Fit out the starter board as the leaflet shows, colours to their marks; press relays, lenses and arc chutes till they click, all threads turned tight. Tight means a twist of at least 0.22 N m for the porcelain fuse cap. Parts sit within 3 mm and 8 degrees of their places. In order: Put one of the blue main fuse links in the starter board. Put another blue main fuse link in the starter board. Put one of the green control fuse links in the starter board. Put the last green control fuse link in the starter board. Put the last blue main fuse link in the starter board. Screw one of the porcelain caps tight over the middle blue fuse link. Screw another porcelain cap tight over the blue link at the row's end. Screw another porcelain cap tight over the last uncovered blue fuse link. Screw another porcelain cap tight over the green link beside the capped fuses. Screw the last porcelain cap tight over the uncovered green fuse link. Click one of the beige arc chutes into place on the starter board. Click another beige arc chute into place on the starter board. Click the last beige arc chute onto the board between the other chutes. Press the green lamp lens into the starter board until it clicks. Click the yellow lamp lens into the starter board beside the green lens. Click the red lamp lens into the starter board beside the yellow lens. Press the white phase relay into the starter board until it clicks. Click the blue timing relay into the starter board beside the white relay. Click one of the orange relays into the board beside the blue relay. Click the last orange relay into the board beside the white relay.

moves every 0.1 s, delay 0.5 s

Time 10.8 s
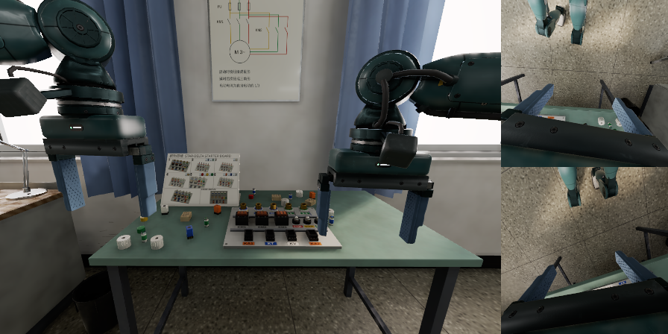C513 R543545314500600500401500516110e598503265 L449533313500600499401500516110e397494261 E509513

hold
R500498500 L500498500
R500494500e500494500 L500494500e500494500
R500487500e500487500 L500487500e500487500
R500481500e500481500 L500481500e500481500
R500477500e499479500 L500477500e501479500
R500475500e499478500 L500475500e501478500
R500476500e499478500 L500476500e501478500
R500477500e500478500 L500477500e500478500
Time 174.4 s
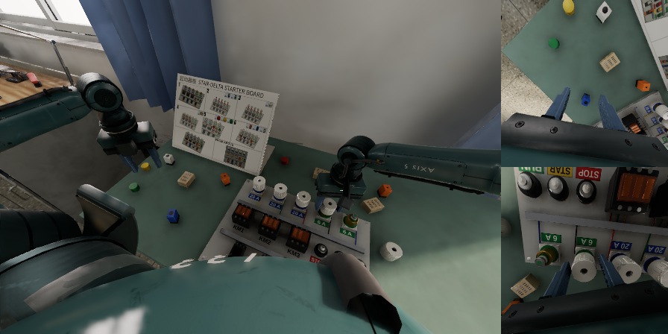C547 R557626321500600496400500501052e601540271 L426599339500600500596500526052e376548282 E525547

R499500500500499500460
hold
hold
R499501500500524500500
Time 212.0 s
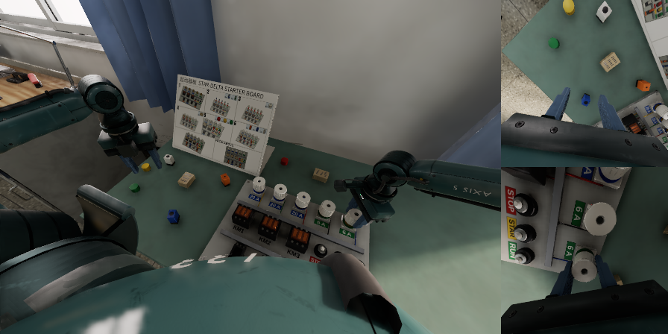C547 R575629314500600500504500600038e614541259 L426600339500600500596500526052e376548282 E525547

R500500500501561500500e501499500
R500500500501560500500
R500500500500560499500
R500500500500560499500
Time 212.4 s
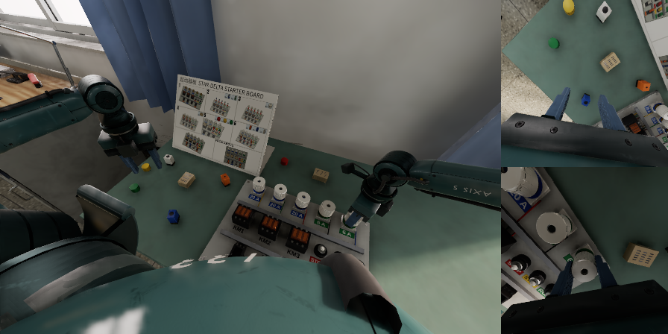C547 R575629314500600499578501562038e614541259 L426600339500600500596500526052e376548282 E525547

R500500500500561499500e499498502
R500500500500560499500
R500500500500560499500
R500500500500560499500
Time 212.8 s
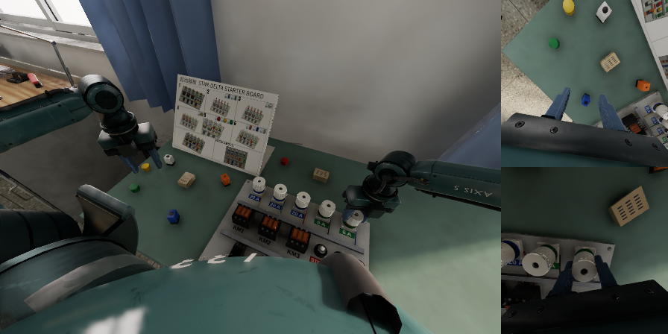C547 R575629314499600500598500481038e614541258 L426600339500600500596500526052e376548282 E525547

R500500500500561500500e499499502
R500500500500560500500
R500500500500556500500
R500500500500536500500
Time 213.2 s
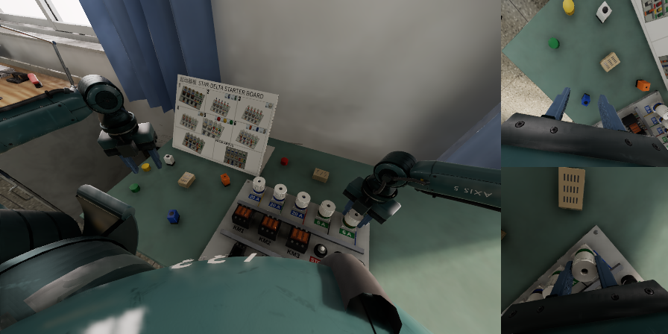C547 R575629314500600500549500413038e614541258 L426600339500600500596500526052e376548282 E525547

hold
hold
hold
R500500500500500500510
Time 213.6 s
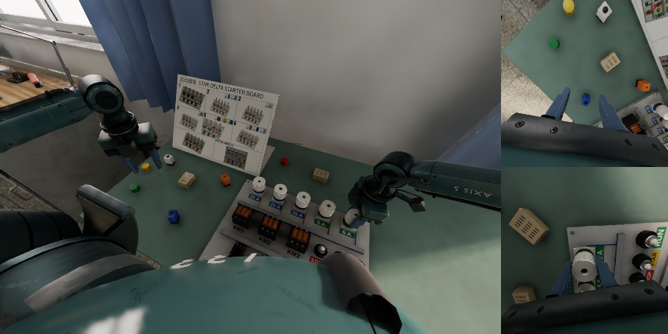C547 R575629314500600500466500406038e614541258 L426600339500600500596500526052e376548282 E525547

hold
hold
hold
R500500500500487500500
R500501500500464500500
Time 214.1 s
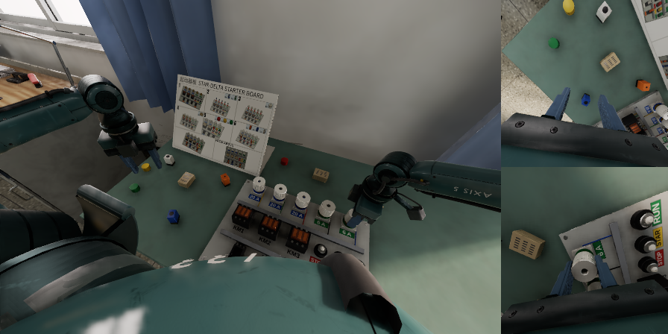C547 R575629314500600500446500416038e614541258 L426600339500600500596500526052e376548282 E525547

R500501500500447500500
R501501500500441499500e499498502
R501500500500440499500
R500500500500440500500
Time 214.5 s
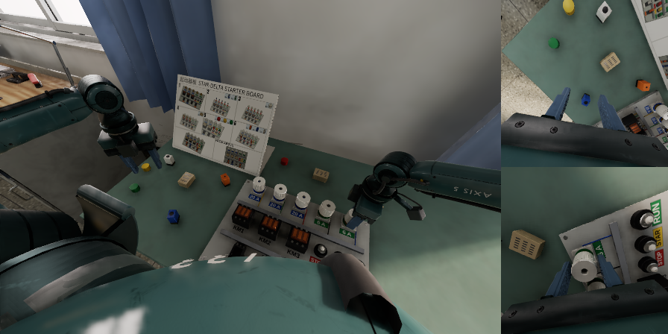C547 R575629314500600500446500416048e614541258 L426600339500600500596500526052e376548282 E525547

R499500500499440500500
R500500500500440500500e499498502
R500500500500439500500
R500500500500440500500
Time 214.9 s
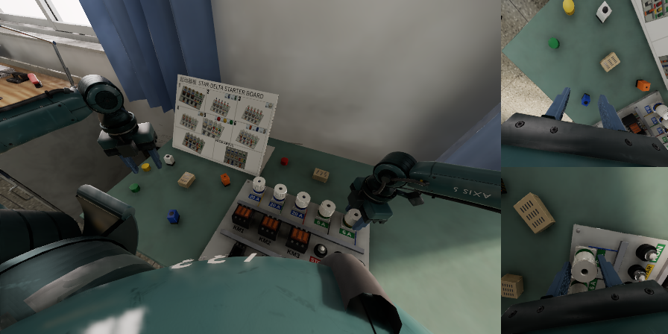C547 R575629314500600500508500400048e614541258 L426600339500600500596500526052e376548282 E525547

R500501500500439500500
R500500500500439500500
R500500500500440500500
R500500500500441500500e500497501
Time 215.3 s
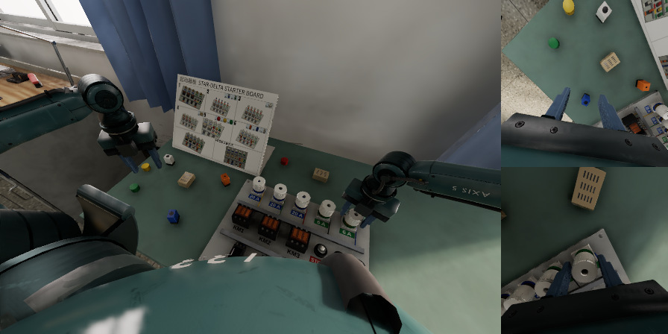C547 R575629314500600500581500441048e614541259 L426600339500600500596500526052e376548282 E525547

R500500500500441500500
R500499500500439500500
R500500500500440500500
R500500500500440500500
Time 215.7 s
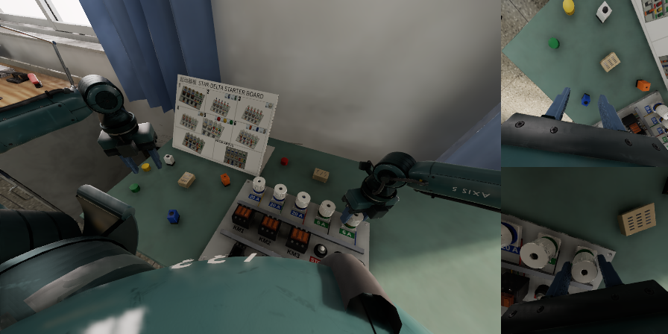C547 R575630314500600500597500524048e614541259 L426600339500600500596500526052e376548282 E525547

R500500500500439500500e500498501
R500500500500440500500
R500500500500440500500
R500500500500440500500
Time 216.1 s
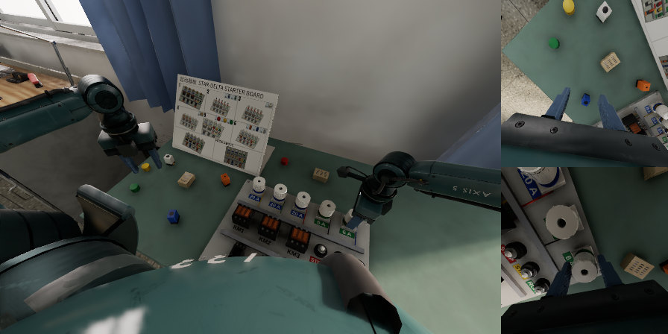C547 R575629314500600500545500589048e614541259 L426600339500600500596500526052e376548282 E525547

R500500500500440500500
R500500500500440499500e499497502
R500500500500439499500
R500500501500440500500
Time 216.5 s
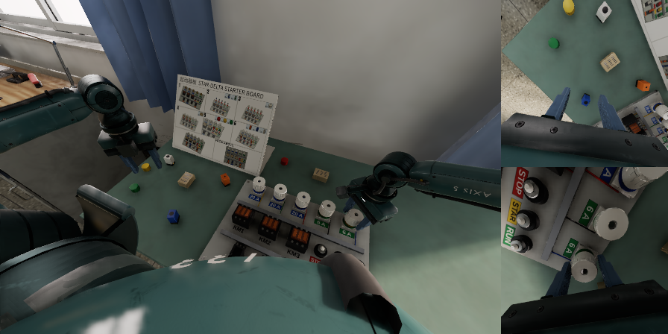C547 R575629314500600500462500592048e614540259 L426600339500600500596500526052e376548282 E525547

R500501500499452500460
R500500500500476500460
R500499500500493500460
R500500500500500500461
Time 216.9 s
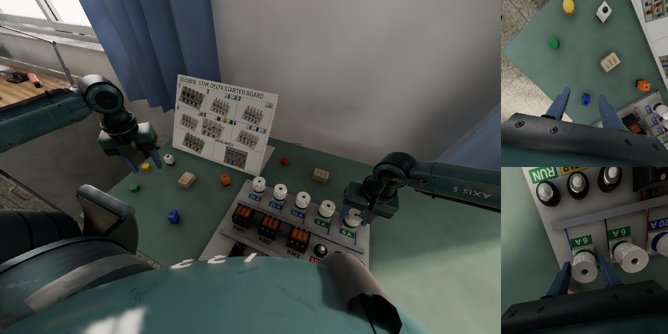C547 R575630314500600500405500531048e614541259 L426600339500600500596500526052e376548282 E525547

hold
hold
R500500500500513500500
R500500500500536500500
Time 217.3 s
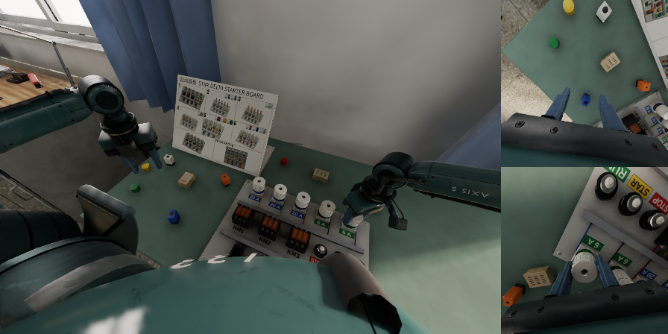C547 R575630314500600500406500467039e614541259 L426601339500600500596500526052e376548282 E525547

R500500500500553500500e500498501
R500500500500559500500
R500500500500560500500
R500500500500560500500
R500500500500561500500e500498501
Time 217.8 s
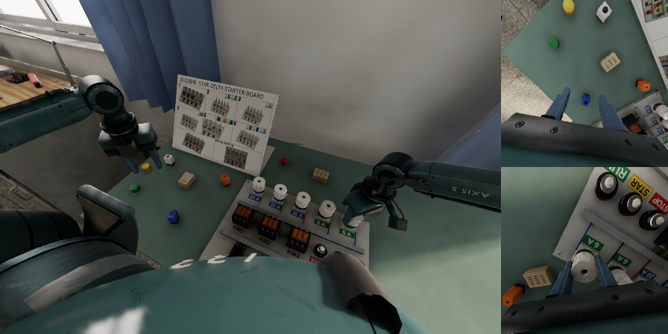C547 R575630314500600500404500473038e614541259 L426601339500600500596500526052e376548282 E525547

R500500500500561500500
R500500500500560500500
R500500500500560500500
R500500500500560500500
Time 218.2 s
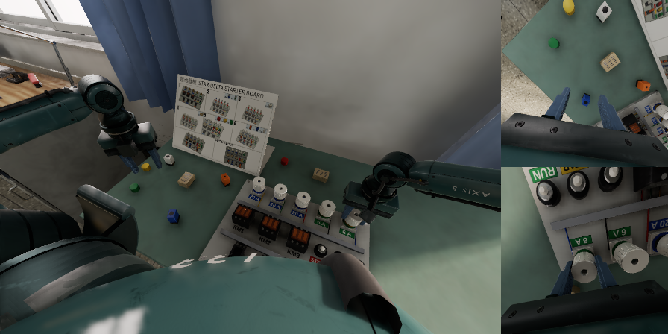C547 R575629314500600500413500550038e614541259 L426600339500600500596500526052e376548282 E525547

R500500500500561500500e501498499
R500500500500561500500
R500500500500560500500
R500500500500560500500
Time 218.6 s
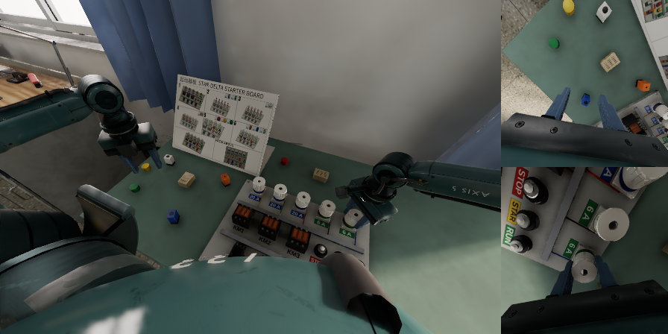C547 R575630314500600500482500598038e614541259 L426600339500600500596500526052e376548282 E525547

R500500500500560500500
R500500500500560500500e499497502
R500500500500561500500
R500500501500560500500
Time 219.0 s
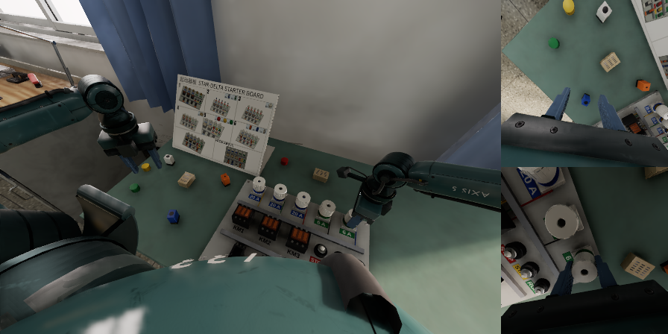C547 R575630314500600500563500577038e614541259 L426600339500600500596500526052e376548282 E525547

R500500500500560500500
R500500500500560500500
R500500500500560500500
R500500500500561500500
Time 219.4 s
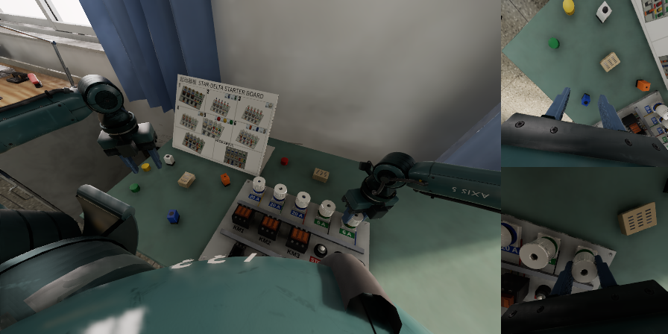C547 R575630314500600500600500502038e614541259 L426600339500600500596500526052e376548282 E525547

R500500500500561500500e499497502
R500500500500560500500
R500500500500560500500
R500500500500547500500
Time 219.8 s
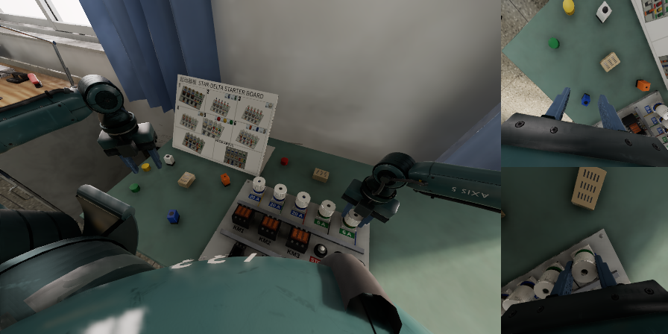C547 R575630314500600500567500426038e614541259 L426600339500600500596500526052e376548282 E525547

R500500500500524500500
hold
hold
hold
